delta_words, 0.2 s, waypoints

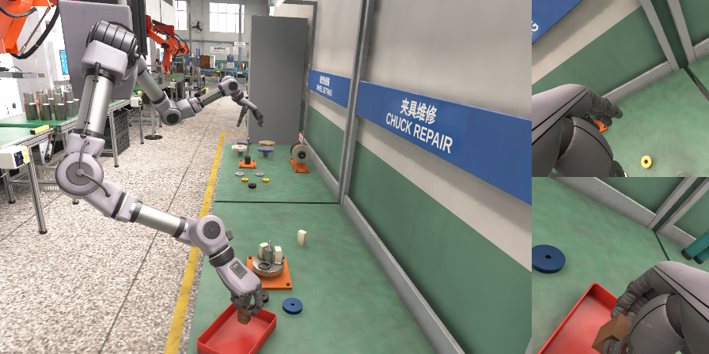R -26 608 709, 0 100 1, 89 0 -45, 23, tips 15 28 124, 22 66 125, 5 66 125, -12 42 56, -28 39 51. L -67 335 1717, 0 100 0, -95 0 -31, 96, tips 15 12 123, 26 -105 124, 5 -106 125, -16 -106 122, -40 -102 103. Base. Camera 685, 2 34 94, 100 -4 0

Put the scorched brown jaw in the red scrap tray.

R right 1 down 24 near 1 tipaway 0 close 15t502519494i499490497m500491497r500500500l500500500 L right 0 B500500500
